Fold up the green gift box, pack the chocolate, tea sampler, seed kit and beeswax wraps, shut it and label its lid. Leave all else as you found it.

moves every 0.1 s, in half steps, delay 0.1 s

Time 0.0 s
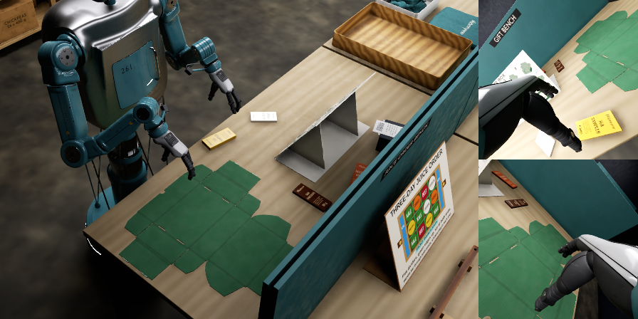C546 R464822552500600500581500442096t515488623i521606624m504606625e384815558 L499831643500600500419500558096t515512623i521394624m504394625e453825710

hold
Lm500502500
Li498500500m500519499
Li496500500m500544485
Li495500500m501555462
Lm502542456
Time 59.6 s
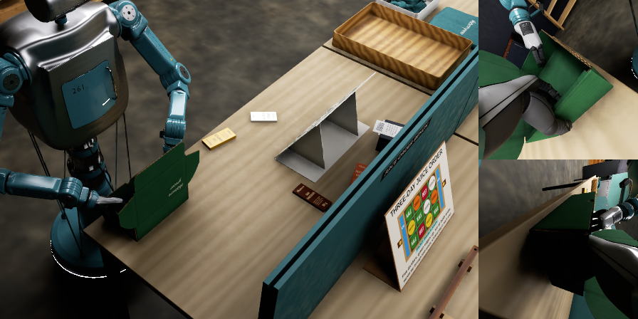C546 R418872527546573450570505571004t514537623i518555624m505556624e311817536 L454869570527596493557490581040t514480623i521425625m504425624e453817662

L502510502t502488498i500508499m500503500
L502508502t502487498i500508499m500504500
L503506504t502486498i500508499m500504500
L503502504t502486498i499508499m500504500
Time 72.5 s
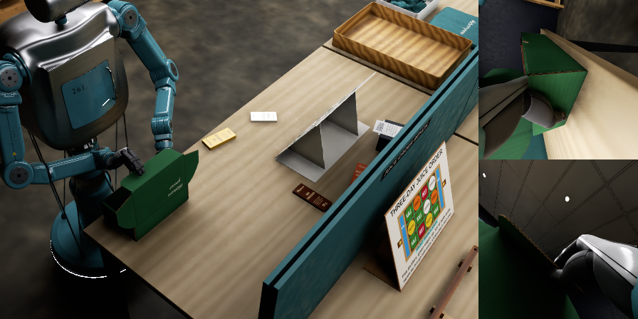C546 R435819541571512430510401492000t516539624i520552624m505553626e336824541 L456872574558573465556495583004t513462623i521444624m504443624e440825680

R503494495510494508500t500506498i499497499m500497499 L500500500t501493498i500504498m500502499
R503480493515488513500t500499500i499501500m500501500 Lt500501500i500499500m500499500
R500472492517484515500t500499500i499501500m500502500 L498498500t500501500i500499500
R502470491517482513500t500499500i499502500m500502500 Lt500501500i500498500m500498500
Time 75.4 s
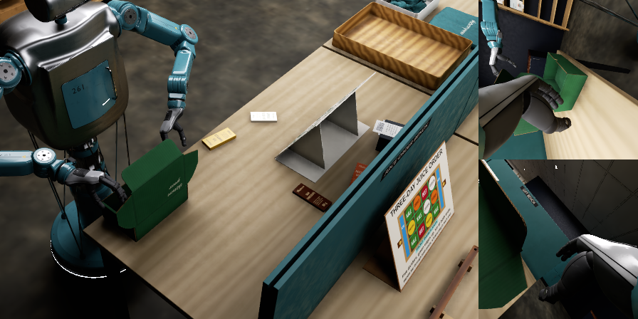C546 R418811497551578465580442486078t515500624i521592626m504593626e303771509 L460847600543583464563500577032t515477624i521430625m504430625e458803705

R468544411501494536500
R461558418503492536500
R459568429506492531500
R459568439507492527500
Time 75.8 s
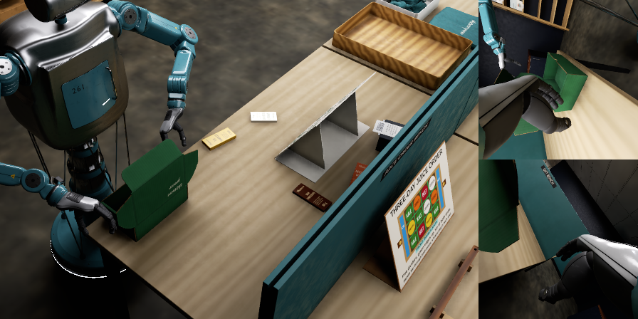C546 R410822479531590468593465490078t515500624i521592626m504593626e305766508 L460847600543583464563500577032t515477624i521430625m504430625e458803705

R461564447507492525500e526480489
R461564449505492524500e527490491
R459566447505492524500e529516492
R457572447507492525500e530532496
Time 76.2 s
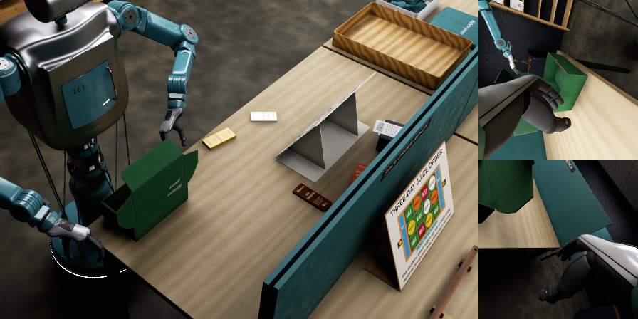C546 R401836467516595474598482494078t515500624i521592626m504593626e311765505 L460847600543583464563500577032t515477624i521430625m504430625e458803705

R456576443507492525500
R459568449507492523500
R476540472503494514500
hold
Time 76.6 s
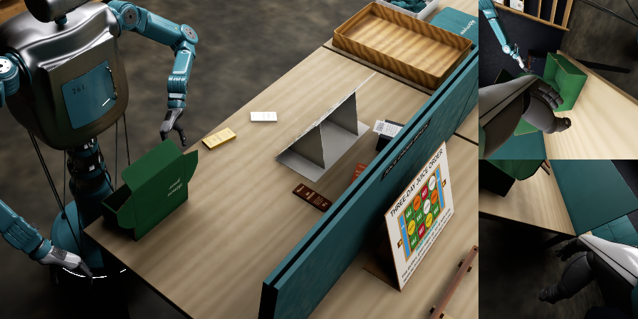C546 R392851456501598480600499499078t515500624i521592626m504593626e319772505 L460847600543583464563500577032t515477624i521430625m504430625e458803705

hold
hold
R502500498
hold
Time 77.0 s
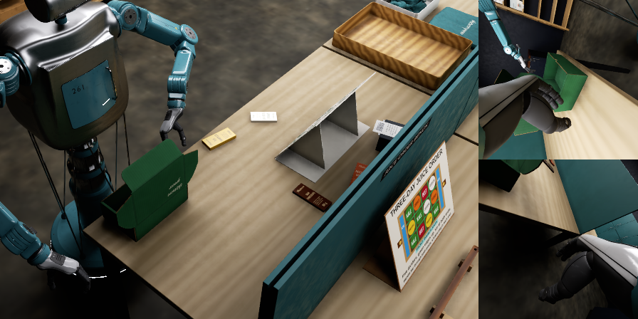C546 R391851456500598479600500500078t515500624i521592626m504593626e319772505 L460847600543583464563500577032t515477624i521430625m504430625e458803705

B502502503
B506505512
B511508523
B516512533
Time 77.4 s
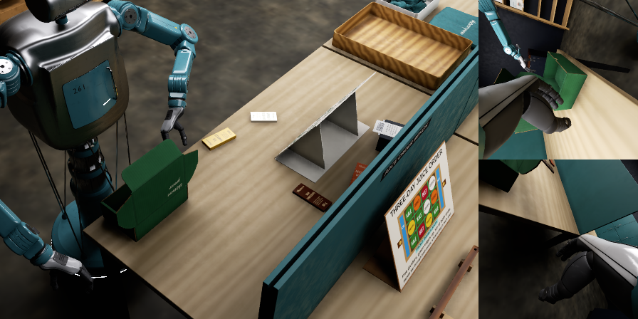C546 R398851456501598479600500502078t515500624i521592626m504593626e327772503 L462847602544583465562500579032t515477624i521430625m504430625e458803709

B520515542
B524519551
B528522558
B531525565
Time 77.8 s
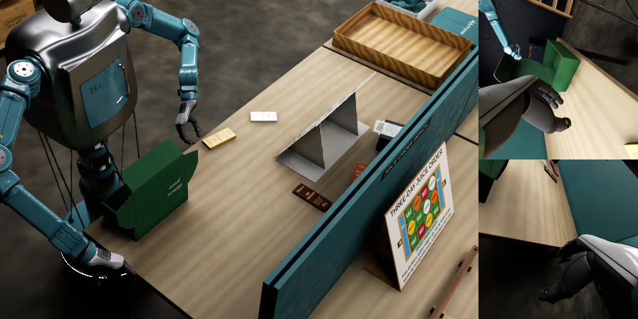C546 R434851463504598479599500516078t515500624i521592626m504593626e360772500 L478847617548583472550500587032t515477624i521430625m504430625e459803723

B533527570
B534528574
B535529576
B536529577
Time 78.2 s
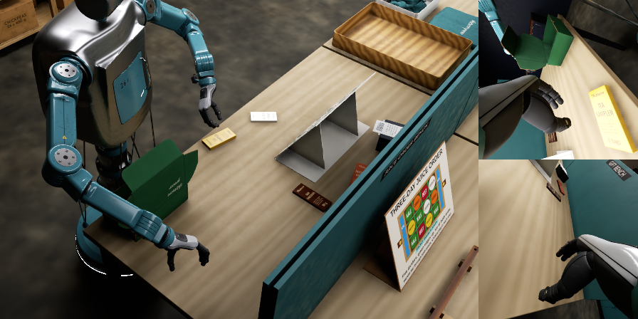C546 R490851485508598481593500538078t515500624i521592626m504593626e410772504 L498847644553583483529500596032t515477624i521430625m504430625e455803744

B535529576
B534529575
B533527571
R498498500 B531525566
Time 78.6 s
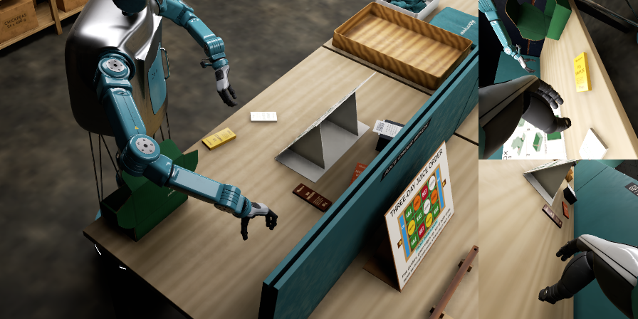C546 R541851521512598483581500558078t515500624i521592626m504593626e459772520 L512847677556583496506500600032t515477624i521430625m504430625e447803764

B528522560
B524519552
B521516544
B517513535
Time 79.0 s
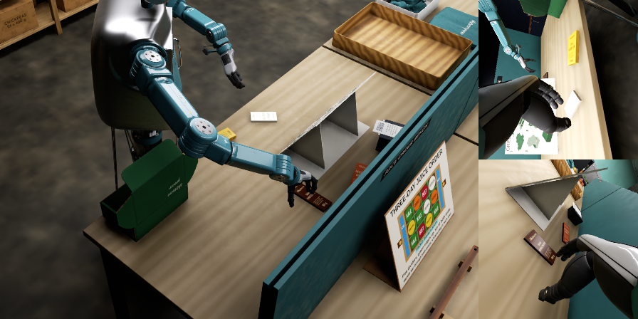C546 R573851555515598485570500572078t515500624i521592626m504593626e490772538 L517847704555583506488501599032t515477624i521430625m504430625e438803777

B512509525
B507505514
hold
hold
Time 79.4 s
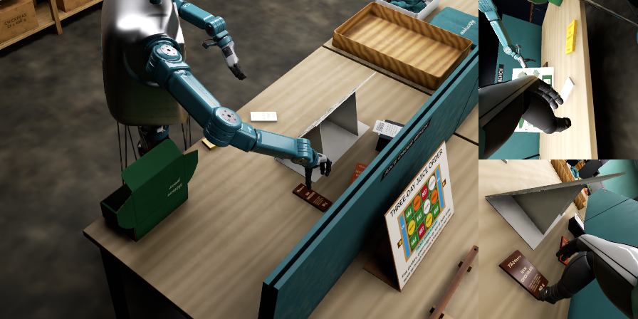C546 R584851569516598486565500576078t515500624i521592626m504593626e499772545 L517847714555583510482501598032t515477624i521430625m504430625e435803780

hold
hold
hold
R498524500
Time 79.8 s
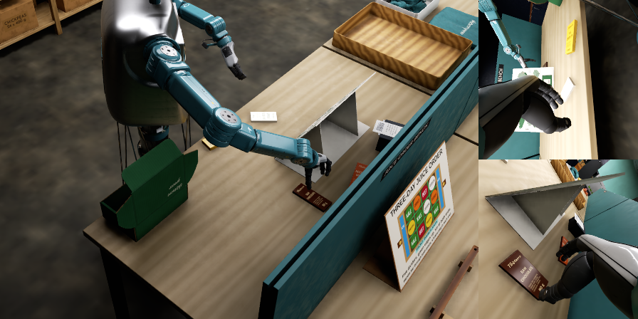C546 R583851568516598486565500576078t515500624i521592626m504593626e499772545 L517847714555583510482500598032t515477624i521430625m504430625e435803780

R496548501
R495558503
R495554503
R496534501
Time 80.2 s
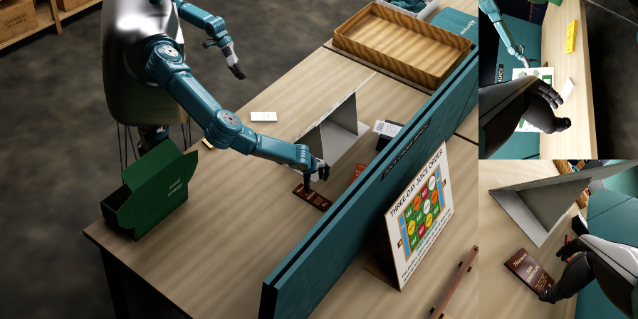C546 R583860569516598486565500576078t515500624i521592626m504593626e500779548 L517847714555583510482500598032t515477624i521430625m504430625e435803780

hold
hold
hold
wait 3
R500498498
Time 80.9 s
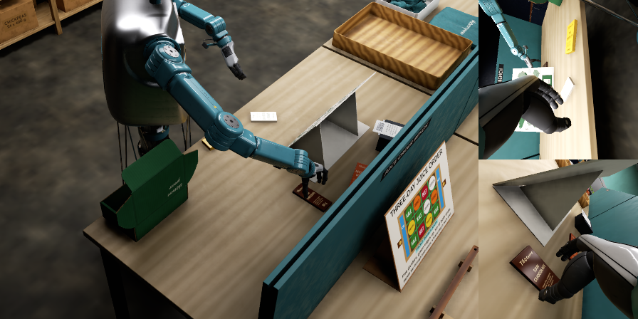C546 R582863569516598486565500576078t515500624i521592626m504593626e500780548 L517847714555583510482500598032t515477624i521430625m504430625e435803780

hold
hold
hold
R500526500
R502550498500502500500
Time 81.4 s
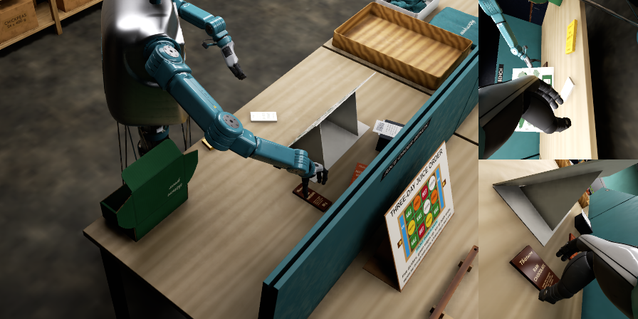C546 R582863569516598486565500576078t515500624i521592626m504593626e500781549 L517847714555583510482500598032t515477624i521430625m504430625e435803780

R500552500
R500540500500502500500
R500522500
hold
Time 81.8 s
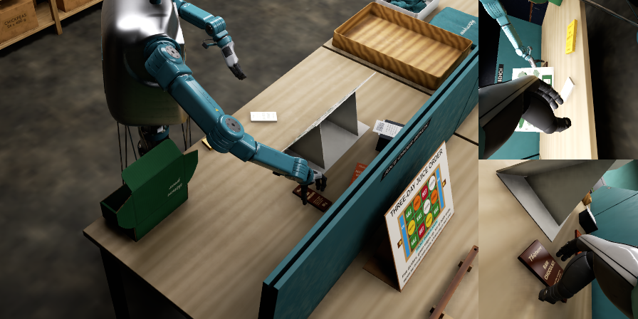C546 R582874569516598486566500575078t515500624i521592626m504593626e501788554 L517847714555583510482500598032t515477624i521430625m504430625e435803780

hold
hold
Rt500507501i500496500m500495500
Rt500513501i500490500m500489500
Rt500512500i500489500m500488500
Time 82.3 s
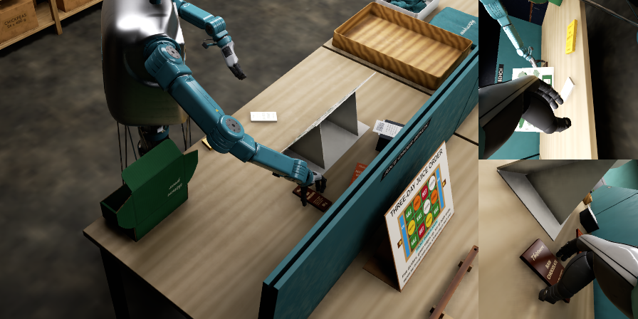C546 R582874568516598486566500575072t515503625i521590626m504591626e501788554 L517847714555583510482500598032t515477624i521430625m504430625e435803780

Rt500509500i500489500m500488500
Rt500508500i500489500m500488500
Rt500499500i500488500m500500499
Rt500501499i500500499m500500499
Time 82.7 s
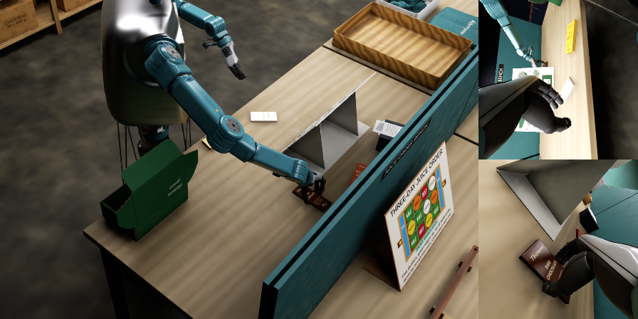C546 R583873569516598486566500575052t515512625i521578626m504578626e501787554 L517847714555583510482500598032t515477624i521430625m504430625e435803780

Rt500507499i500500499m501500499
Rt501514499i500499499m501497500
Rt501511499i500496499
R500486502t500511499i500493499m500494499 L491498506496494503500
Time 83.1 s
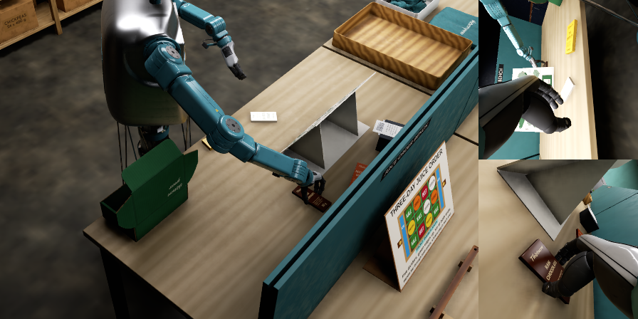C546 R582874568516598486566500575051t515514624i521579625m504580625e501788554 L517847714555583510482500598032t515477624i521430625m504430625e435803780

R500462502 L475496519488486511500
R500440500e496450470 L461496528482480514500
R500432500i499493500 L457496531481476516500
R500426500 L459496531481476516500
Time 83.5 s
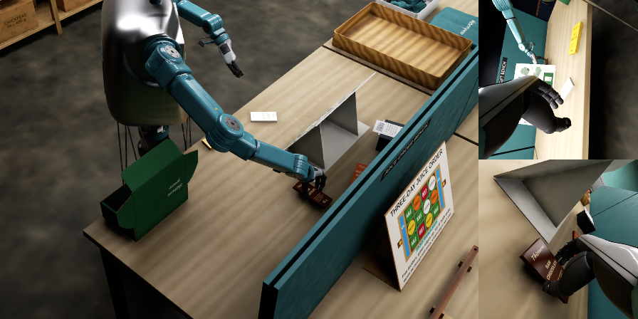C546 R582865569516598486566500575051t515514624i522579625m504579625e500779548 L511847718548588508471508595032t515477624i521430625m504430625e428797784

R500418500 L462496532481476516500
R500432500 L460496533481476516500
R500466500 L459496531481476516500
L459496531483478516500
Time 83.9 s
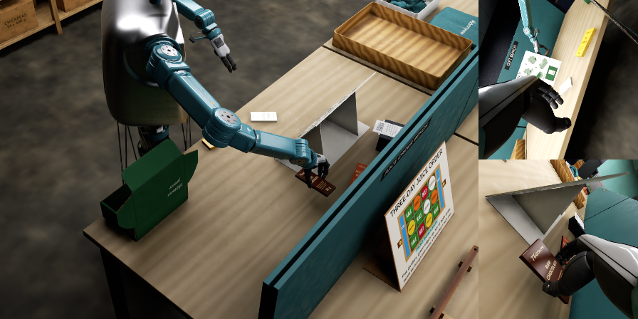C546 R582850569516598486566500575051t515513624i521579626m504579625e498771544 L502846725535593502452516586032t515477624i521430625m504430625e420786790

L460496533483478516500
L468496525486482511500
L486498511493492505500
L496500501
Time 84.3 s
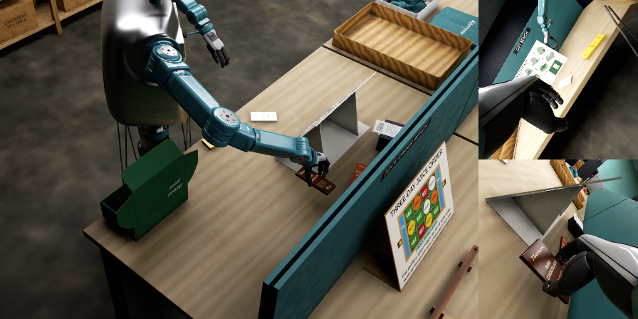C546 R582850569516598486566500575051t515513624i521579626m504579625e498771544 L494845730527596496439520577032t515477624i521430625m504430625e417774793

L500500500500500500500
hold
hold
hold
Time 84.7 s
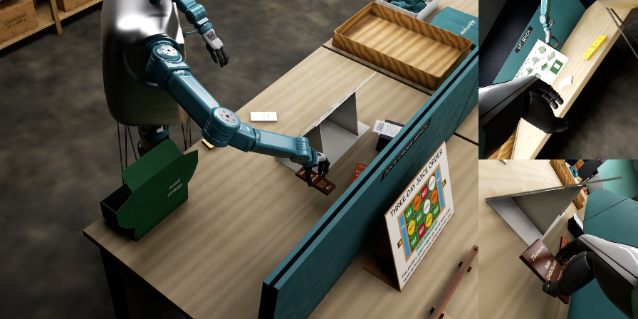C546 R582850569516598486566500575051t515513624i521579626m504579625e498771544 L494845730526596495439520576032t515477624i521430625m504430625e417773793

hold
L500500498
hold
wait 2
B498499497
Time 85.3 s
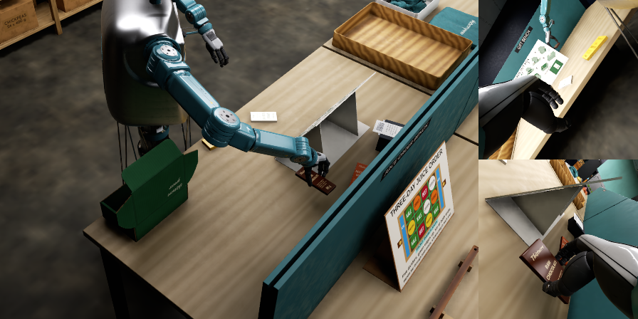C546 R582850569516598486566500575051t515513624i521579626m504579625e498771544 L494845730526596495439520576032t515477624i521430625m504430625e417774793

B494496490
B488492480
B482489469
B476486460
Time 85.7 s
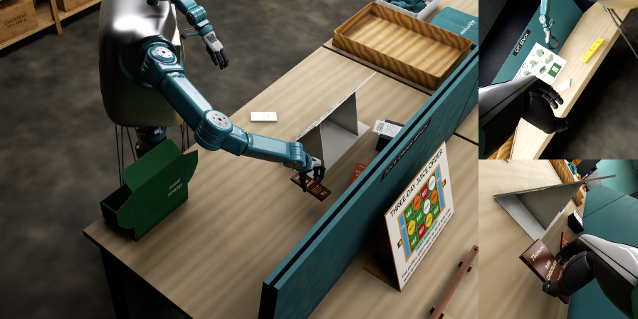C546 R573850556515598485570500571051t515513624i521579626m504579625e487771536 L494845722526596494443520580032t515477624i521430625m504430625e421774789

B470482451
B466480443
B462478436
B458476431
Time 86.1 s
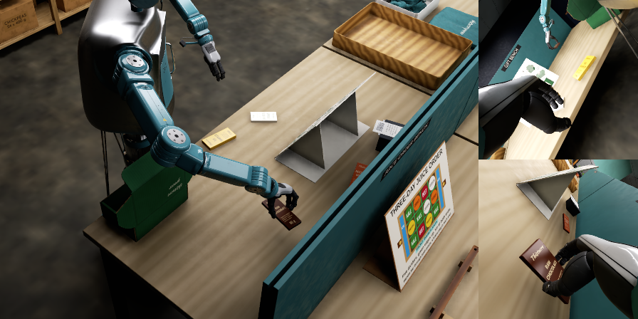C546 R539850521512598483581500558051t515513624i521579626m504579625e451771517 L490845699524596489458520589032t515477624i521430625m504430625e430774778

B456475427
L498500500 B454475424
B453474423
B454474424
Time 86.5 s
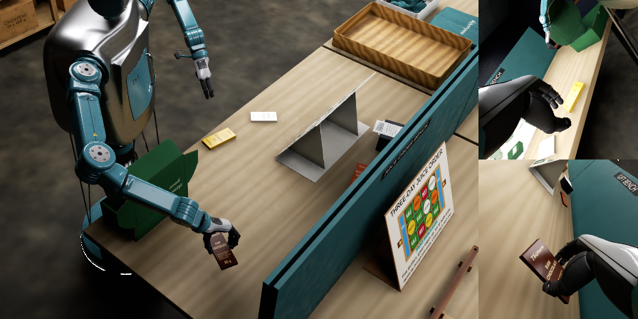C546 R486850485508598481593500537051t515513624i521579626m504579625e399771501 L479845669521596484480520596032t515477624i521430625m504430625e439774760

B455475425
B457476428
B460477433
B464479439
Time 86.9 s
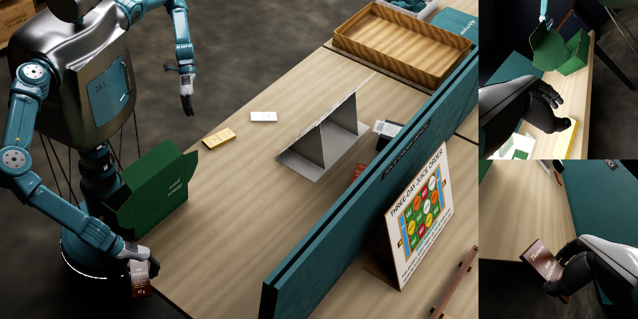C546 R428850463504598479599500516051t515513624i521579626m504579625e347771498 L462845644517596480502520598032t515477624i521430625m504430625e444774741

B468481446
B473484454
B478487464
B484490474
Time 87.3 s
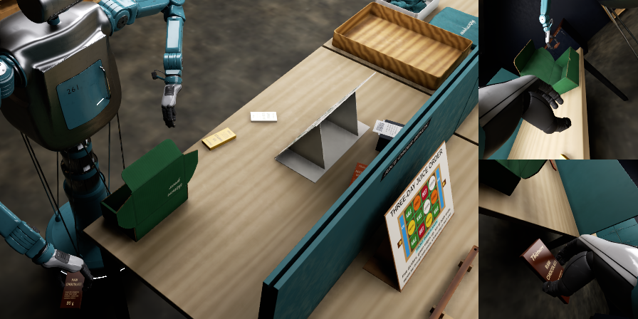C546 R388850456501598479600500501051t515513624i521579626m504579625e313771502 L448845630514596477516520597032t515477624i521430625m504430625e445774729

B491494483
B497498493
hold
hold
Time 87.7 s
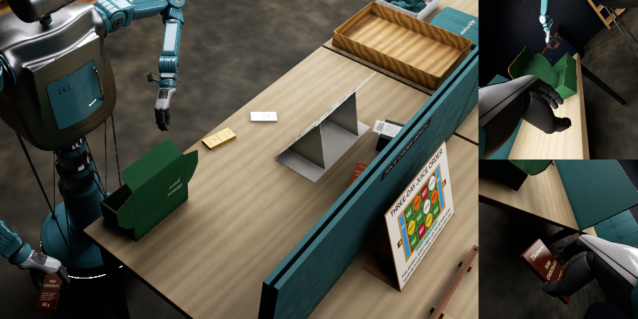C546 R380850455500598479600500498051t515513624i521579626m504579625e306771504 L446845627513596477519520596032t515477624i521430625m504430625e445774726

hold
hold
hold
hold
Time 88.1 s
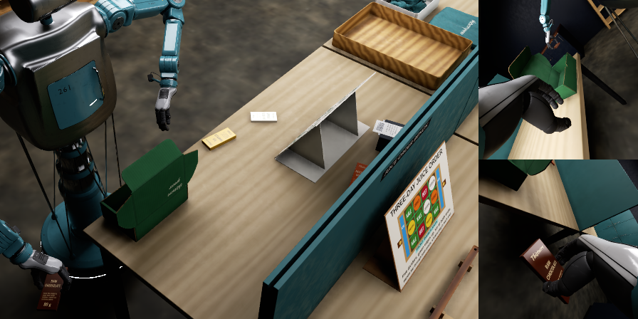C546 R380850455500598479600500498051t515513624i521579626m504579625e306771504 L446845627513596477519520596032t515477624i521430625m504430625e445774726

R512488540499502496500
R524478581498504490500
R529474596498504488500
R529476596498506488500
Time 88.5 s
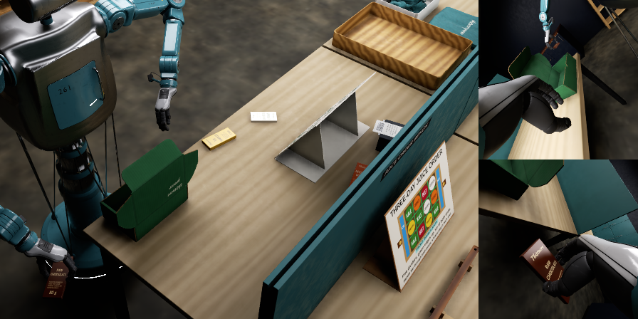C546 R384846469504597477600495496051t515513624i521579626m504579625e300767505 L446845627513596477519520596032t515477624i521430625m504430625e445774726

R531478594500506488500
R533480593500506490500
R535484593500510492500
R543488593501514494500
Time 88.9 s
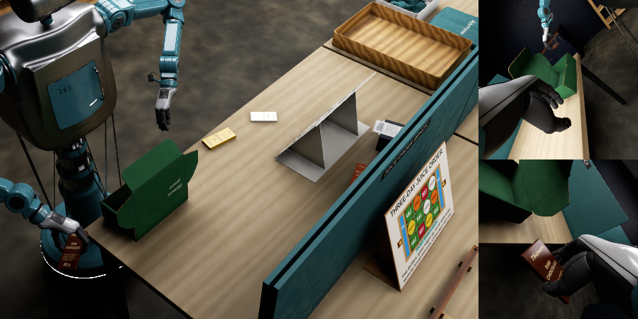C546 R391842489510597476599488491051t515513624i521579626m504579625e297769506 L446845627513596477519520596032t515477624i521430625m504430625e445774726

R551496592502516498500
R554502589502518500500e560536492
R556508587502522502500e578542495
R560512586503524504500e596548499
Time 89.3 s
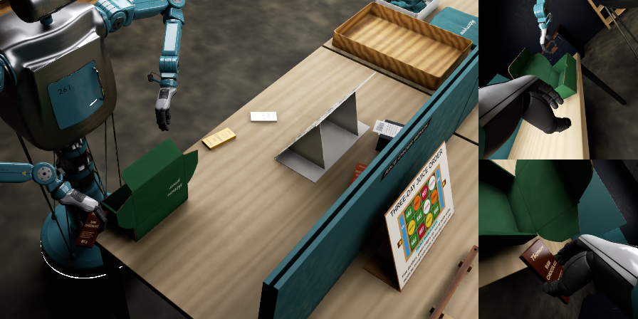C546 R403842509507597476596487477051t515513624i521579626m504579625e309777505 L446845627513596477519520596032t515477624i521430625m504430625e445774726

R562514586503524505500e606550508
R560516584504524507500e612550519
R560516584504526507500e614548530
R560516584503526505500e614544542
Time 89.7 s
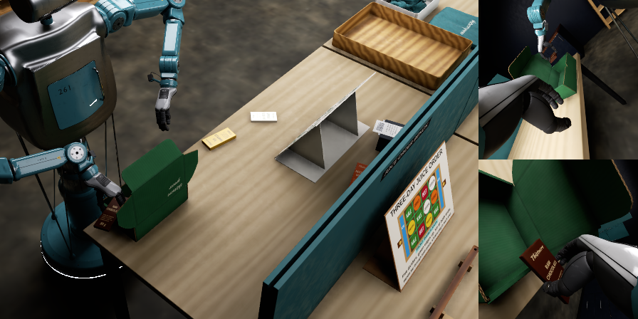C546 R415846527498598478591493459051t515513624i521579626m504579625e333788508 L446845627513596477519520596032t515477624i521430625m504430625e445774726

R561514584503524505500
R560514584504524507500
R560516586504524507500
R560516584503522505500e593524579
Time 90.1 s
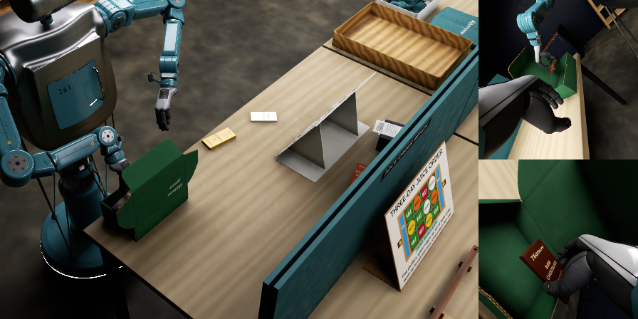C546 R428849545489598482582498443051t515513624i521579626m504579625e356796522 L446845627513596477519520596032t515477624i521430625m504430625e445774726

R540508557502516502500e562510555
hold
R500500502500500500500
hold
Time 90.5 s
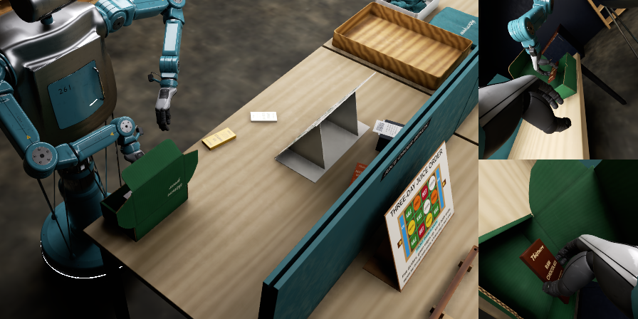C546 R433850553487598484577500437051t515513624i521579626m504579625e364797529 L446845627513596477519520596032t515477624i521430625m504430625e445774726

hold
hold
hold
R500500498
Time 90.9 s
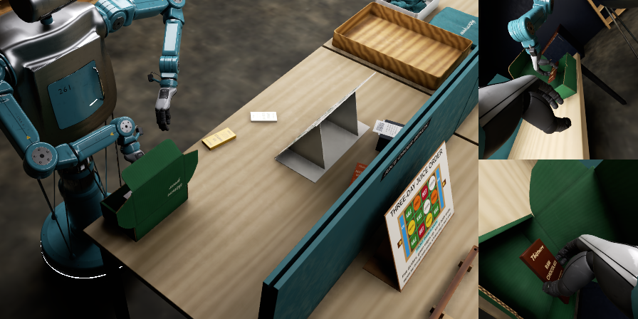C546 R433851553487598484578500437051t515513624i521579626m504579625e364797529 L446845627513596477519520596032t515477624i521430625m504430625e445774726

R502500498i501494499m499494498
hold
hold
hold
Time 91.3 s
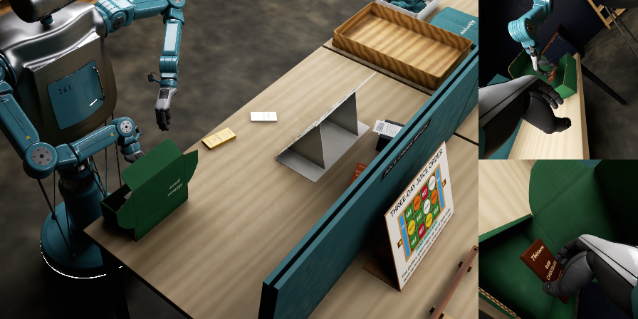C546 R434851552487598484578500437049t515514624i522579625m503576624e364797529 L446845627513596477519520596032t515477624i521430625m504430625e445774726

R502538500t501511499i500493499m501498500
R502578500
R500592500
R500584500
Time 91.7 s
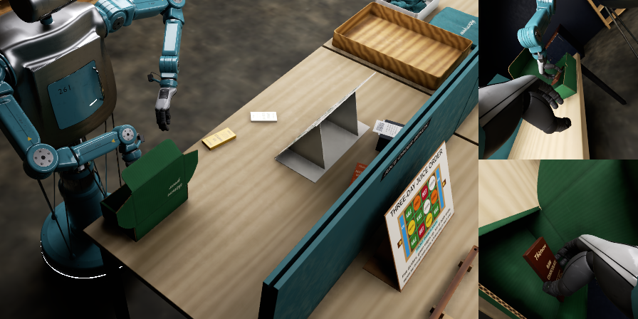C546 R434864552487598484578500437049t515514624i523579625m504577624e363803533 L446845627513596477519520596032t515477624i521430625m504430625e445774726

R500562500e499518516
R498536500
R500514500
hold
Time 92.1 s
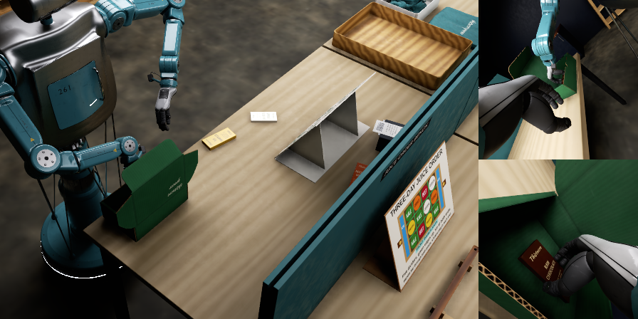C546 R434872552487598483578499437049t515514624i523578625m504576624e362805535 L446845627513596477519520596032t515477624i521430625m504430625e445774726

hold
hold
Rt501505500i499497500m500499500 Lt500505500i500495500m500494500
Rt500501500i500501500m500500501 Lt500511500i500489500m500489500
Rt500499500m500501500 Lt500516500i500484500m500484500
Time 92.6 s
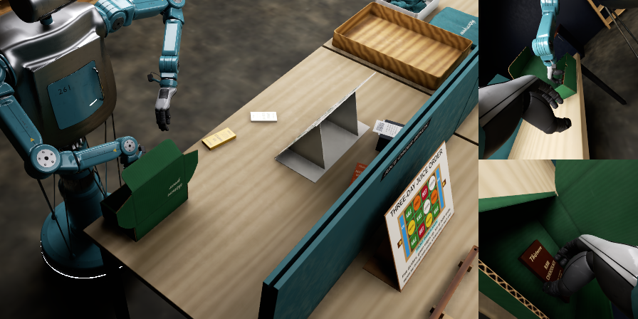C546 R434872552488598483578499437050t515512625i522579625m503576624e362805535 L446845627513596477519521596041t515481625i521425626m504425625e445774726

Rt500499500i501502500m500502500 Lt500518500i500483500m500483500
Rt500498500i500502500m500504500 Lt500515500i500486500m500486500
Rt500498500i500503500m500505501
Rt500492499i499508500m501512501
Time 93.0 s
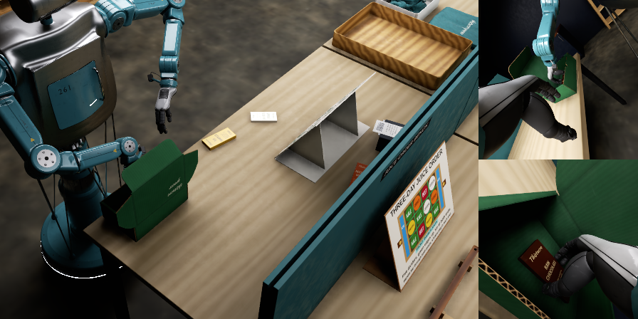C546 R434873552487598483578500437055t515510625i523581625m503580624e362805536 L446845627513596477519520596078t515500625i521407626m504407625e445774726

Rt500490500i499512500m501517501
Ri499512500m501512501
Ri499506500m500504500
Rt500499500i500501500m500499500
